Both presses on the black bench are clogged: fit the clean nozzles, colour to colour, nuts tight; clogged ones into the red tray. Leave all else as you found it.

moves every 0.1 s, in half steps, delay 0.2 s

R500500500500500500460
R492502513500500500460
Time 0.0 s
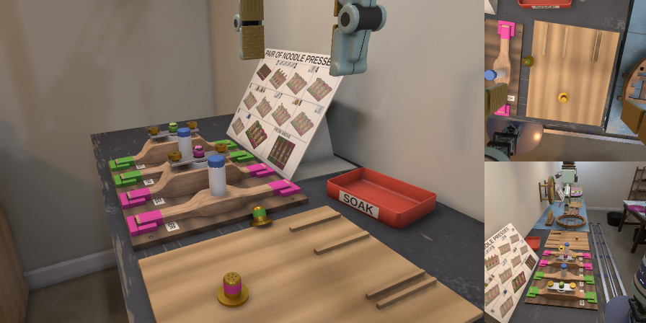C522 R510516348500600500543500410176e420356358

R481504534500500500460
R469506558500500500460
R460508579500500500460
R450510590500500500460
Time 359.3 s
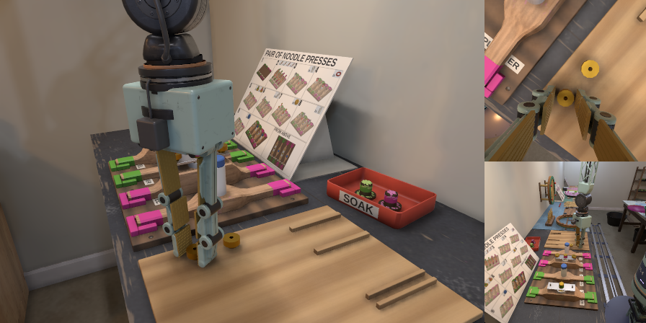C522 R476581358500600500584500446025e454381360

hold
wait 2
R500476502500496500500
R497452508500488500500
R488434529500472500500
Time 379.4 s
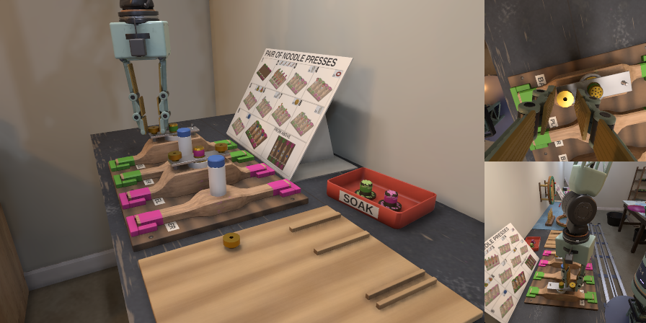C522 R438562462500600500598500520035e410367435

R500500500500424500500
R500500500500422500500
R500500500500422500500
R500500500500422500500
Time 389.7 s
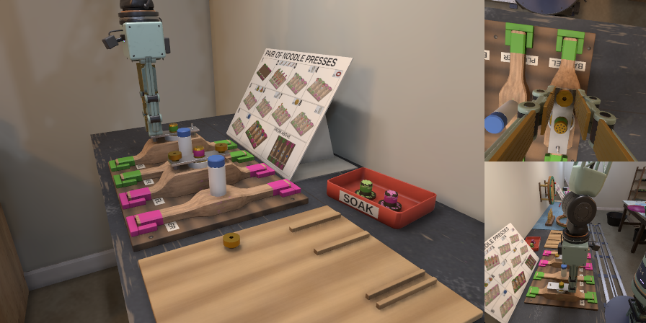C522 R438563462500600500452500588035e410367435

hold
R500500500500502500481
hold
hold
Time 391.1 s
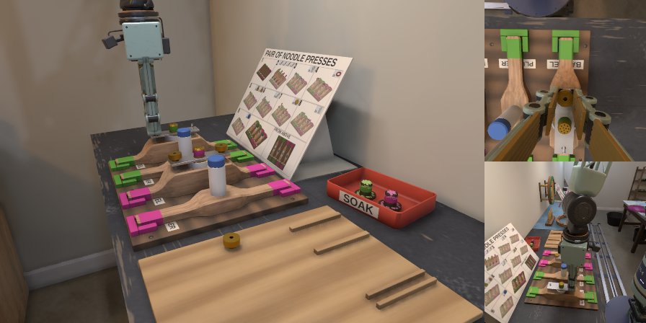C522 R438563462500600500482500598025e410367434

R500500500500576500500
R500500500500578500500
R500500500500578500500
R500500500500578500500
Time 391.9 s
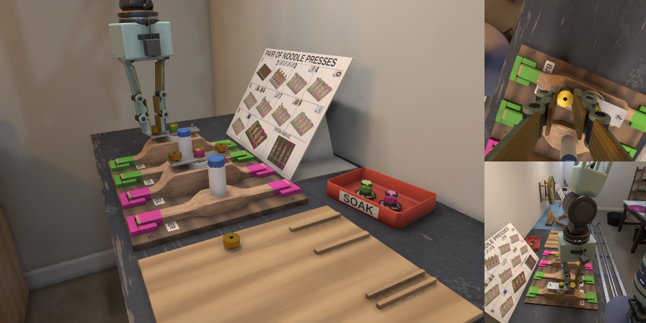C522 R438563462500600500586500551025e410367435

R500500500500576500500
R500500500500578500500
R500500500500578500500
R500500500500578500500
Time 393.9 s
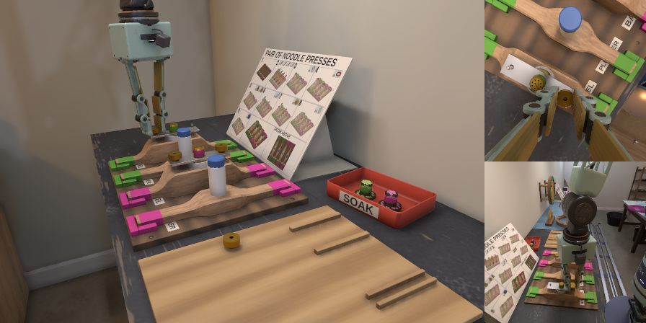C522 R438563462500600500421500439025e410367435

R500500500500576500500
R500500500500576500500
R500500500500572500500
R500500500500566500510
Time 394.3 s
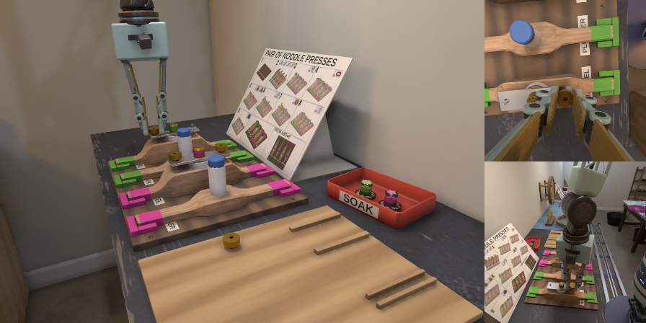C522 R438563462500600500400500495025e410367435

R500500500500544500500
hold
R500500500500502500500
hold
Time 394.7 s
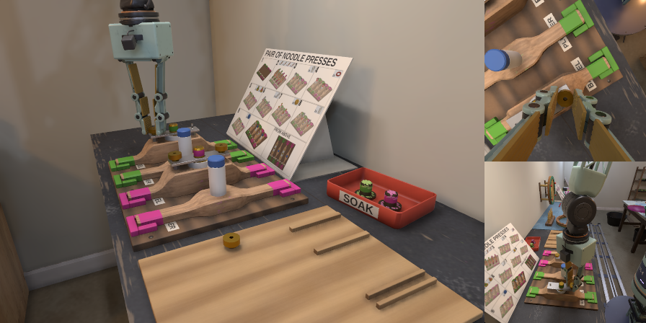C522 R438563462500600500404500528035e410367435

R500500500500480500500
R500500500500454500500
R500500500500436500500
R500500500500428500500
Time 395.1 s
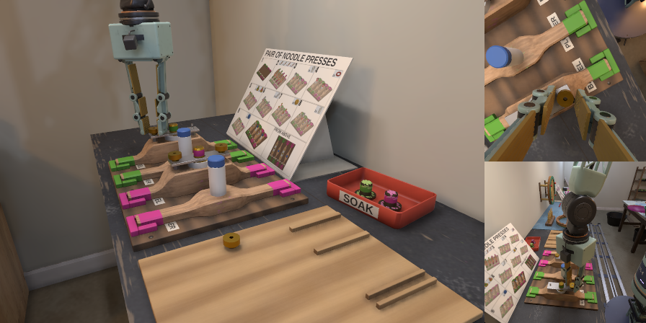C522 R438563462500600500401500511035e410367435

R500500500500424500500
R500500500500422500500
R500500500500422500500
R500500500500422500500
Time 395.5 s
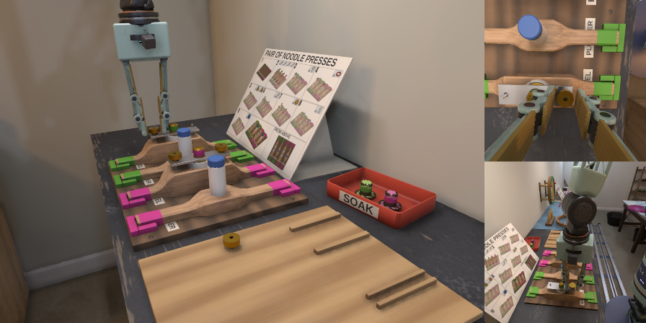C522 R438563462500600500411500455035e410367435

R500500500500422500500
R500500500500424500500
R500500500500424500500
R500500500500424500500
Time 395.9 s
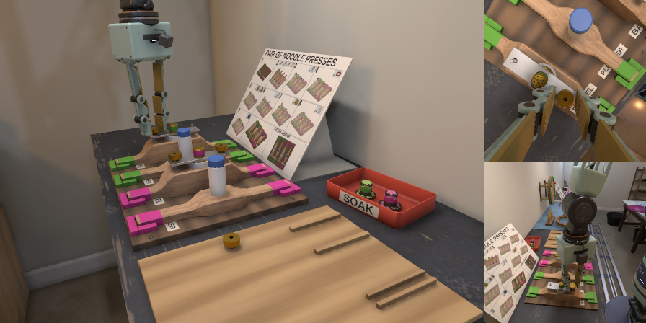C522 R438563462500600500452500412035e410367435

R500500500500424500500
R500500500500422500500
R500500500500422500500
R500500500500424500500
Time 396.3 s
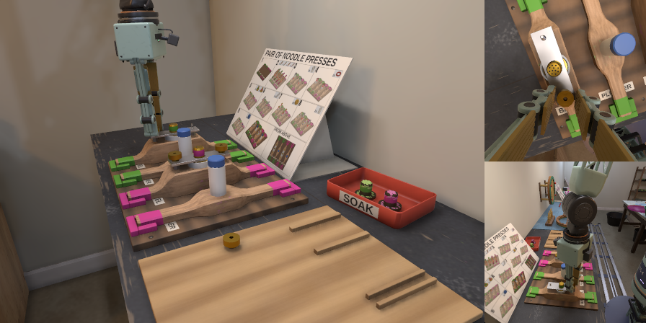C522 R438563462500600500510500400035e410367435

R500500500500424500500
R500500500500422500500
R500500500500422500500
R500500500500424500500
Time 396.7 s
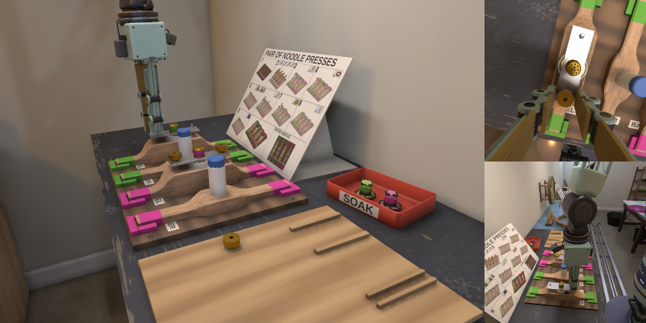C522 R438563462500600500564500424035e410367435

R500500500500424500500
R500500500500424500500
R500500500500424500500
R500500500500422500500
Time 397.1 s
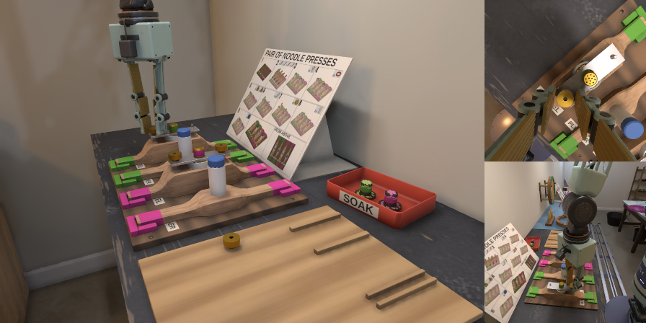C522 R438563462500600500596500473035e410367435

R500500500500422500500
R500500500500428500500
R500500500500434500500
R500500500500454500500
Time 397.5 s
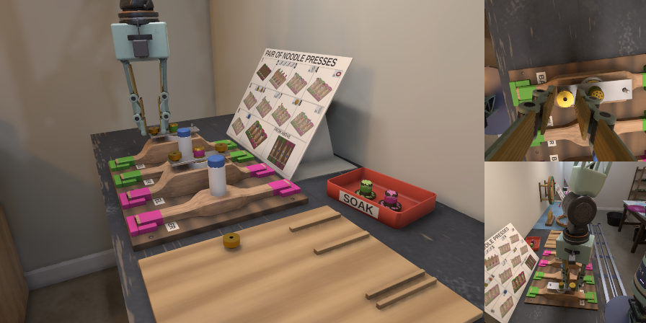C522 R438563462500600500595500531035e410367435

R500500500500482500500
hold
R500500500500500500481
hold
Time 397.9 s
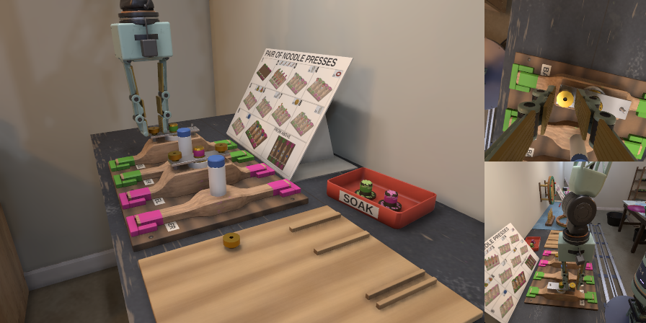C522 R438563462500600500587500550035e410367435

hold
hold
hold
hold
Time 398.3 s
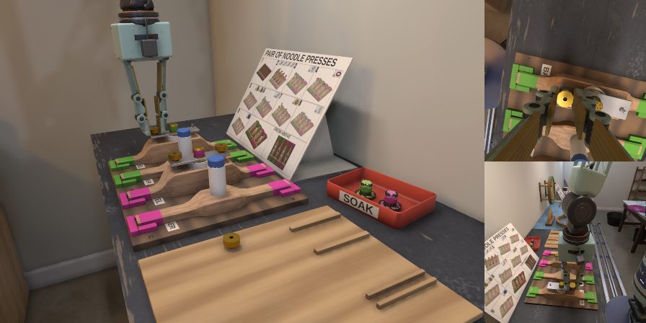C522 R438563462500600500586500550025e410367435

R500500500500526500500
R500500500500552500500
R500500500500566500500
R500500500500572500500
R500500500500576500500
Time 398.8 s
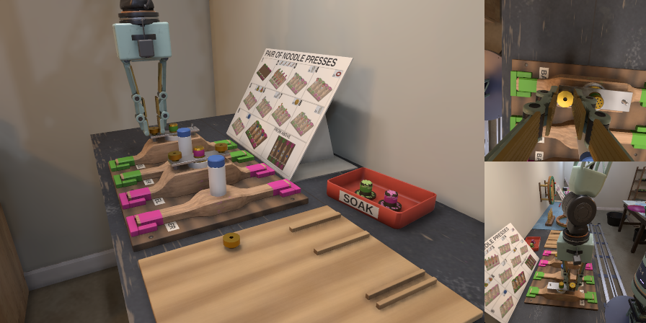C522 R438563462500600500597500526025e410367435

R500500500500576500500
R500500500500576500500
R500500500500576500500
R500500500500576500500
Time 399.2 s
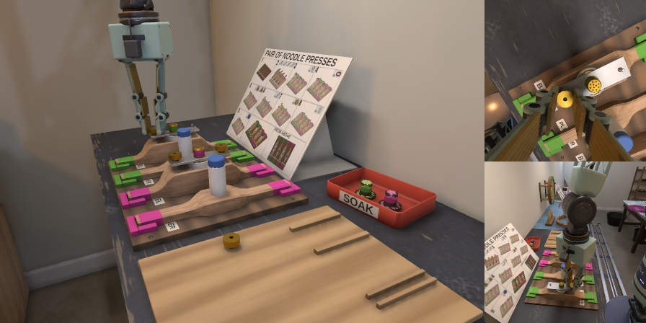C522 R438563462500600500595500468025e410367435

R500500500500576500500
R500500500500576500500
R500500500500576500500
R500500500500576500500
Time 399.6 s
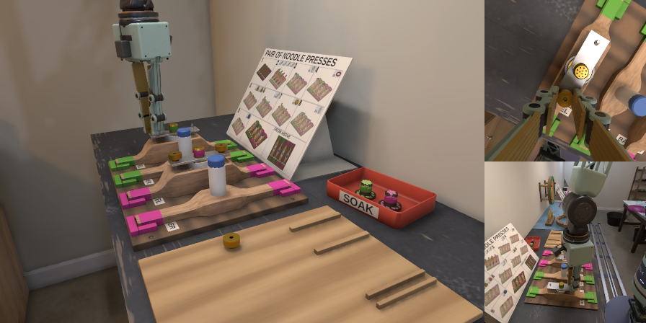C522 R438563462500600500561500421025e410367435

R500500500500576500500
R500500500500574500500
R500500500500576500500
R500500500500576500500
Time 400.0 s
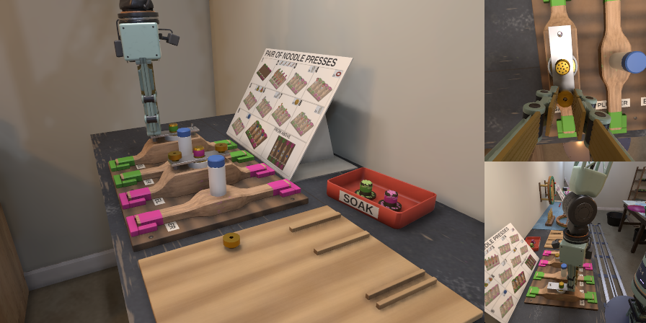C522 R438563462500600500507500400025e410367435

R500500500500576500500
R500500500500576500500
R500500502500576500500
R500500502500576502500
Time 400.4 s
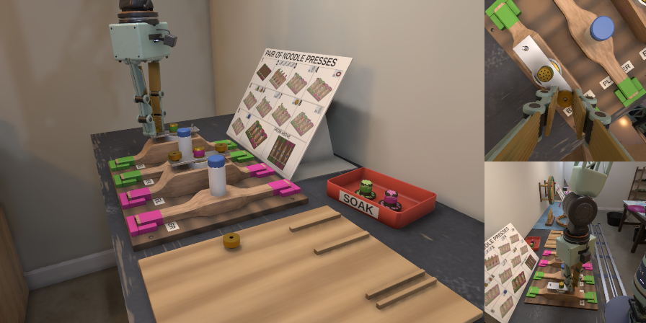C522 R438563462500600500450500414025e410367435

R500500500500576500500
R500500500500576500500
R500500500500574500500
R500500500500568500500
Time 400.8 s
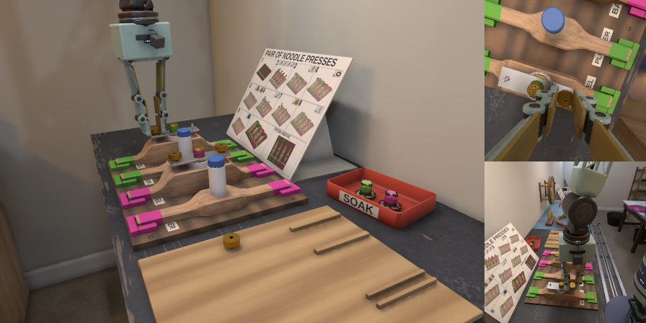C522 R438563462500600500410500456025e410367435

R500500502500560500500
R500500502500554500500
R500500500500548500500
R500500500502542500500
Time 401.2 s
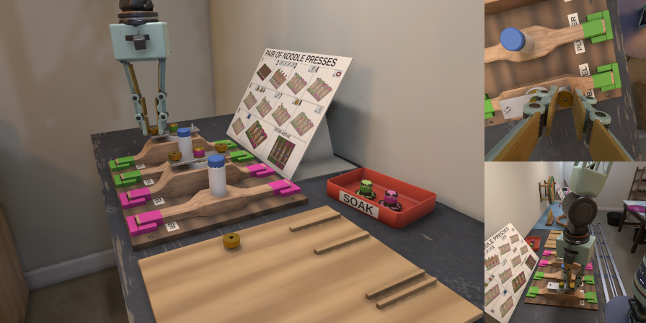C522 R438563462500600500400500504025e410367435

R500500500502538500500
R500500500500534500500
R500500500500530500500
R500500500500520500500
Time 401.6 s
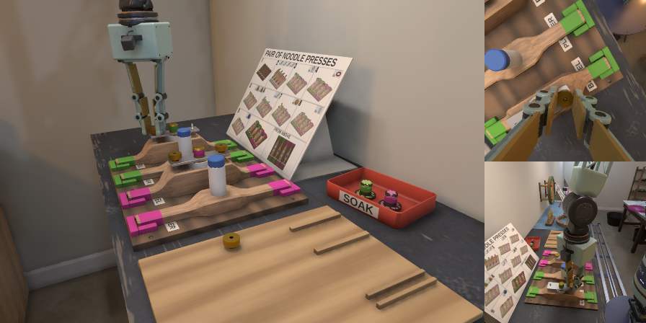C522 R438563462500600500405500532025e410367435

R500498500
hold
hold
hold
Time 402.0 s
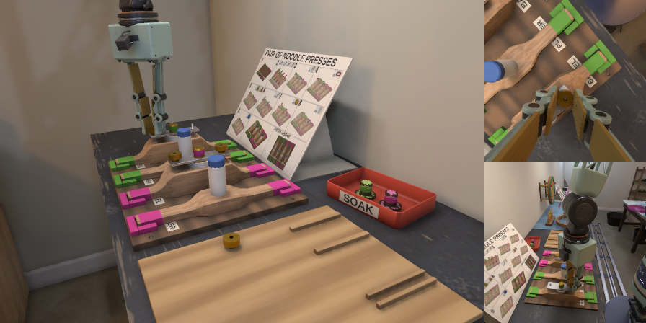C522 R438563462500600500409500542026e410367435

R500498500500502500514
hold
hold
R500500500
hold
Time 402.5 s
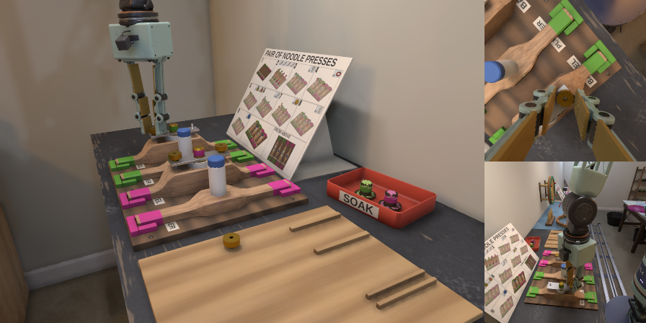C522 R438563462500600500409500542040e410367435

hold
R500476500
R503452494500496500500
R515440470500482500500
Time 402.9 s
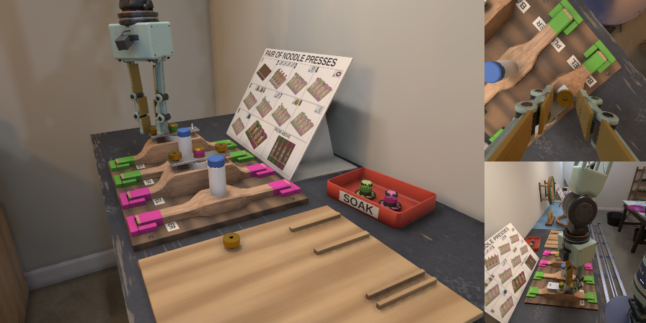C522 R438561462500600500409500542040e409366434

R530448446500466502500
R539460431500452502500
R539470427498442500500
R539480427498438500500
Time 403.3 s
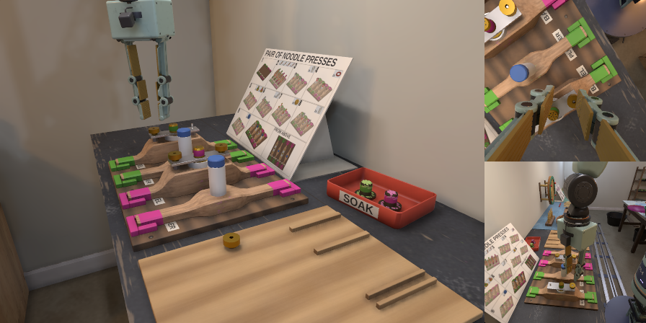C522 R444549452500600501402500520040e405358420

R539484425498438500500
R539488425496438499500
R539492427496438497500
R539492427496440497500
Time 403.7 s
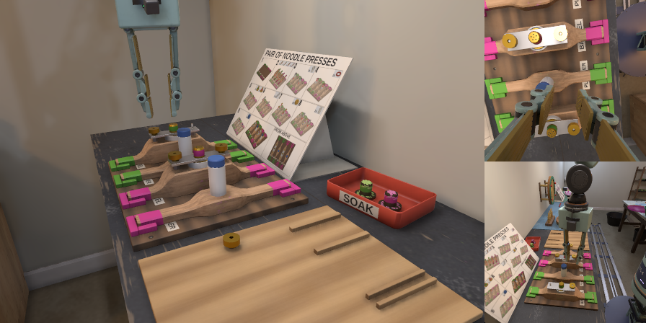C522 R452546436499600502404500472040e408355408

R539494425496440497500
R539498427496438497500
R539500427496440497500
R539502427494440497500
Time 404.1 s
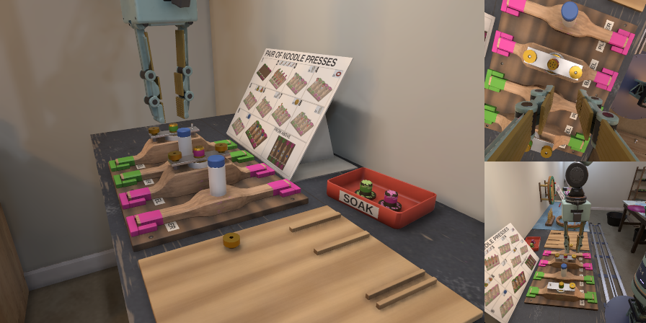C522 R461544420499600502427501432040e412354397

R537504427494438497500
R539508427496438497500
R541510425496438497500
R542514423496436497500
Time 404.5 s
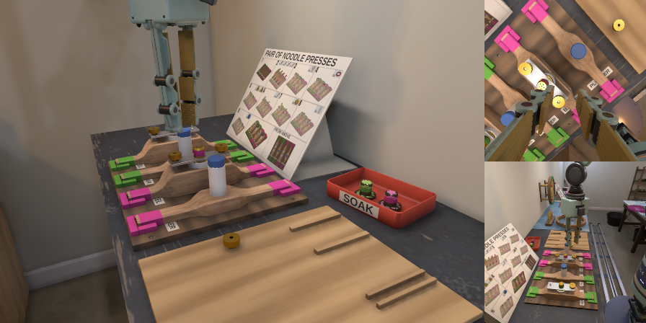C522 R469545404499600502466502406040e417355388

R539516425496436497500
R539522425496438497500
R539526427494438497500
R539532429494436497500
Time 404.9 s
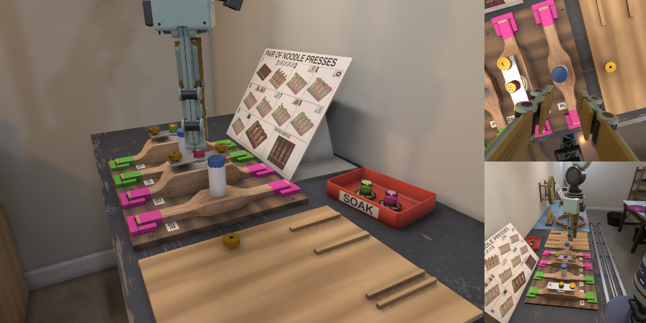C522 R478548387499600502514502401040e425359378

R537540431496434497500
R536550433496434497500
R533566440496434497500
R525574453496440497500
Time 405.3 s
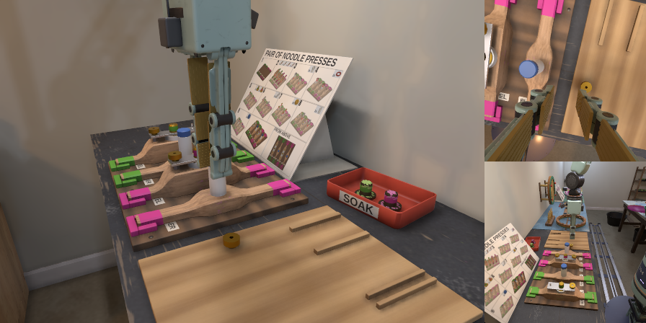C522 R486557372499600502560502420040e436366369

R517570470496456497500
R506556487497472495500
R501532496497486495500
R500510498
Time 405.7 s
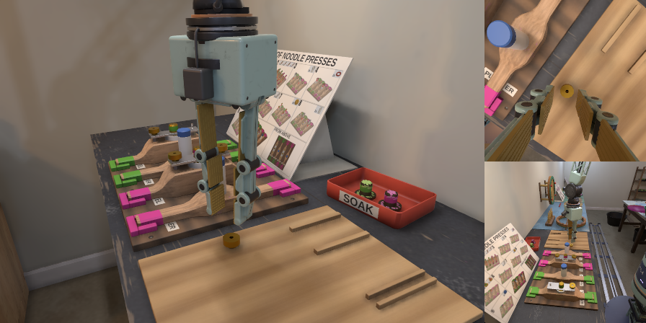C522 R490571365499600501584502445040e449376365

hold
hold
R500522500
R500542500
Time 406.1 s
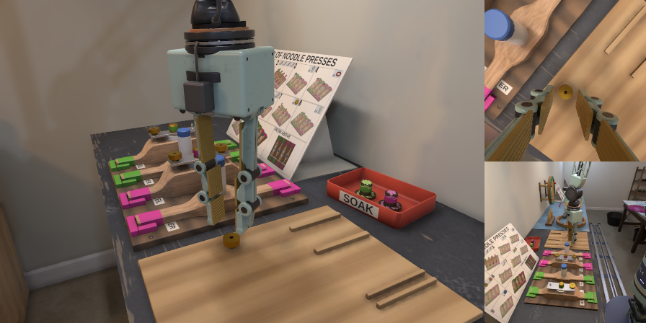C522 R490572365500600500585500447040e449377365

R502546500
R500532500
R500516500
hold
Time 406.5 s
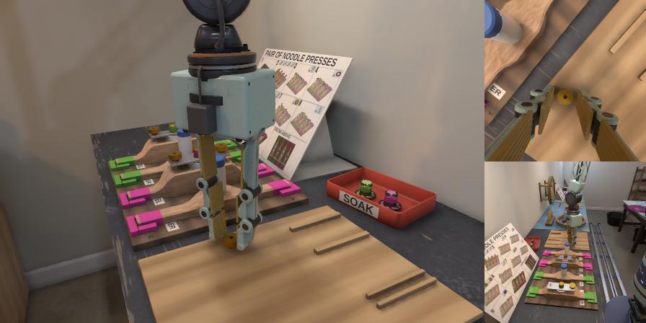C522 R490581365500600500585500447040e456383365

hold
R500500500500500500476
hold
hold
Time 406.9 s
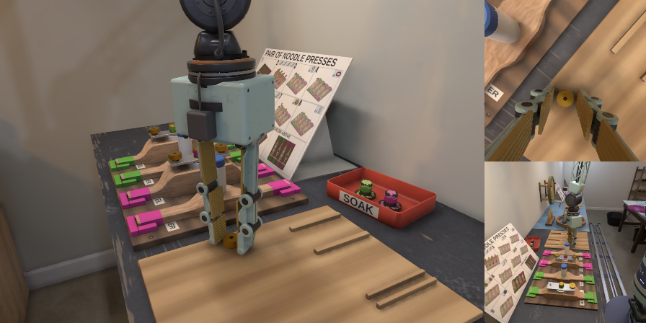C522 R490581365500600500585500447040e456384366

hold
hold
hold
hold
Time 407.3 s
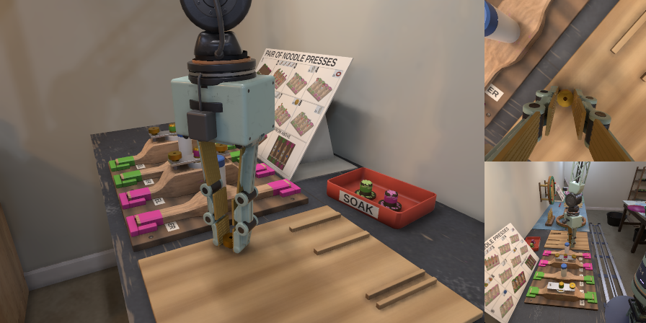C522 R490581365500600500585500447025e456384365

hold
R500476500500496500500
R500450502500490500500
R496424512500476500500
R495412523500460502500
R488408541500446502500
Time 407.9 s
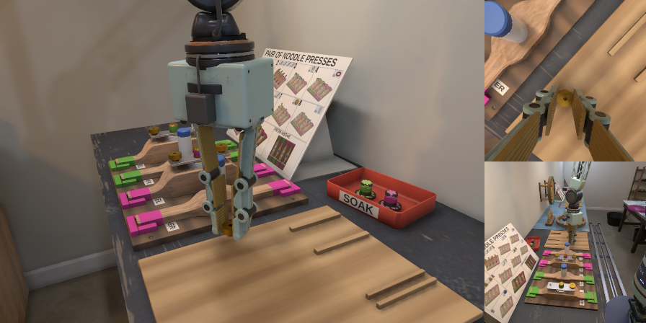C522 R490572366501600500589499455025e449376366

R484416556500440502500
R481428572500436502500
R478438582501436504500
R477452590501436504500
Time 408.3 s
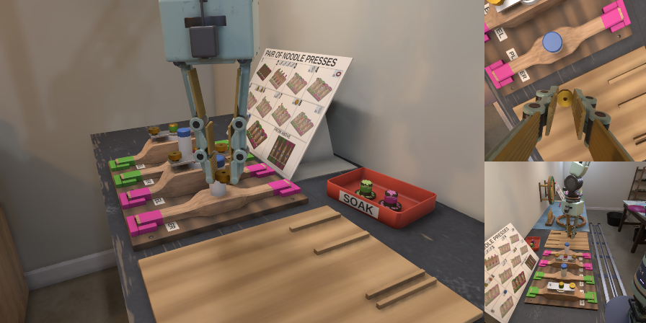C522 R487553378501600499600499498025e432363374

R476464595502436502500
R473472599504436503500
R473480601504434503500
R473488601504434503500
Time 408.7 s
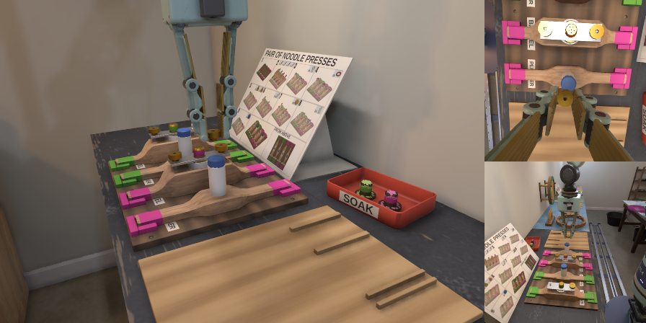C522 R481544398501600498589500545025e422358386

R473492603504436503500
R473496603506436503500
R473502603506436503500
R473508603504436503500
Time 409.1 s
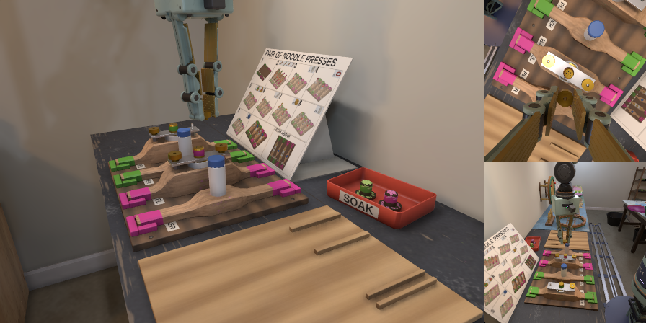C522 R475541420501600498557501582025e416357398

R471510603504436503500
R471514603504434503500
R473518603506434503500
R473524603506436503500
